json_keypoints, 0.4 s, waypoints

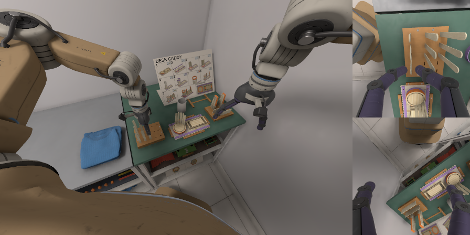R 398 -93 267, 0 0 -100, 0 100 0, 126, tips 0 -74 146, 0 74 147. L 351 259 115, 0 0 -100, 75 66 0, 13, tips 0 15 146, 0 -15 147. Base. Head 19 50. Camera 93 26 588, 61 21 -77, 32 -95 0
{"right": {"points": [398.7, -92.9, 387.2, 398.4, -166.3, 267.4, 398.4, -20.2, 267.0], "thumb": [0.0, -74.4, 146.1], "index": [0.0, 73.7, 146.7]}, "left": {"points": [350.6, 259.6, 235.0, 363.4, 270.2, 115.0, 338.3, 248.1, 115.0], "thumb": [0.0, 15.3, 145.9], "index": [0.0, -14.7, 146.8]}, "base": [0.0, 0.0, 0.000], "head": [0.326, 0.872]}

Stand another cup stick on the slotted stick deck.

{"right": {"points": [399.0, -92.9, 387.0, 398.7, -166.3, 267.2, 398.7, -20.2, 266.8], "index": [0.0, 73.6, 146.8]}, "left": {"points": [351.0, 259.4, 235.0, 359.4, 266.1, 115.0, 343.2, 251.8, 115.0], "thumb": [0.0, 8.2, 145.9], "index": [0.0, -7.6, 146.9]}, "base": [-0.1, 0.1, 0.000], "head": [0.328, 0.873]}
